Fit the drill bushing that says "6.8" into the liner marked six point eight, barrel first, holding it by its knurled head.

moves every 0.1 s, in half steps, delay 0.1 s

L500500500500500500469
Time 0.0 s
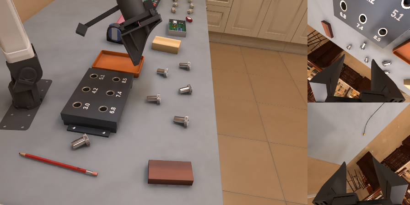C541 R495579219549587507548466581075 L495581381544582463502541591075

L503490492499498507500
L508474479497494519500
L511462460496490530500
L518450442494488542500
L515456426496482550500
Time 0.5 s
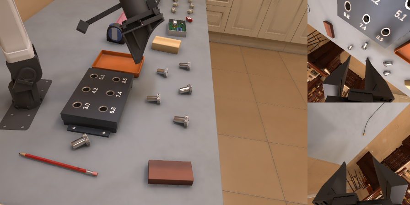C541 R495579219549587507548466581075 L496578378540583462500541591044

L504472413497478558500
L491496406501474563500
L486520403506472563500
L486550403511470561500
L491580406518468556500
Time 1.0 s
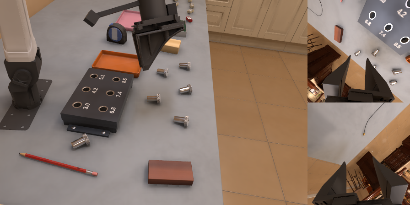C541 R495579219549587507548466581075 L499574363520590462485541590044

L496604410523468549500
L498622416526468543500
L494630426527470536500
L493628440526474530500
L495610454522476521500
